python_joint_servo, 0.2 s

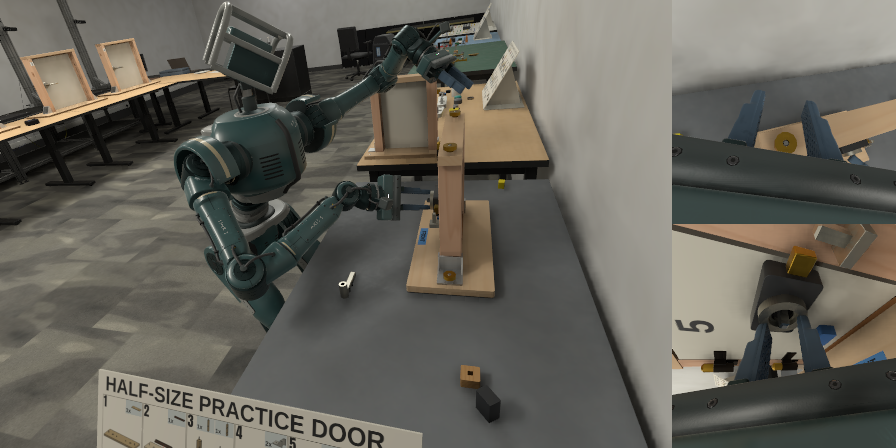R joints 54 25 -67 114 16 -45 108, 508 78 913, 67 69 -26, 16 -48 -86, 28. L joints 125 68 -91 110 80 -72 40, 524 305 1144, 82 -8 -57, -10 -100 1, 39. Torso joints 277. Base. Camera 917 -767 1378, -57 67 -48, 80 58 -14
right.servo_j([0.937, 0.437, -1.161, 1.983, 0.282, -0.784, 1.888])
right.gripper.move(0.028)
left.servo_j([2.188, 1.188, -1.584, 1.926, 1.394, -1.249, 0.701])
left.gripper.move(0.039)
torso.move(0.277)
base.move(0.000, 0.000, 0.000)

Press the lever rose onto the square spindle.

right.servo_j([0.943, 0.425, -1.163, 1.954, 0.289, -0.771, 1.880])
left.servo_j([2.185, 1.189, -1.586, 1.922, 1.394, -1.246, 0.698])
